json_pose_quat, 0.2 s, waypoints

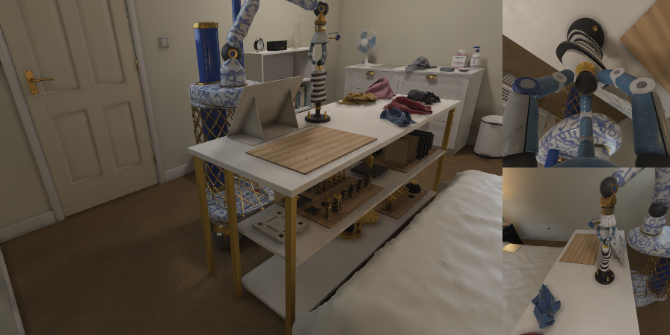R 386 333 1079, 1 0 -100, 19 -98 0, 36, tips 0 -26 147, 23 13 147, -22 13 146. Base. Camera 1457 -1092 1249, -70 59 -40, 66 75 -5
{"arm": {"position": [0.386, 0.333, 1.079], "rotation": [0.001, 0.996, 0.094, 0.005], "gripper": 0.036, "thumb": [0.000, -0.026, 0.147], "index": [0.023, 0.013, 0.147], "middle": [-0.022, 0.013, 0.146]}, "base": [0.000, 0.000, 0.000]}

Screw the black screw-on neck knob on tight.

{"arm": {"position": [0.387, 0.332, 1.080], "rotation": [0.000, 0.943, 0.332, 0.001], "middle": [-0.023, 0.013, 0.146]}}
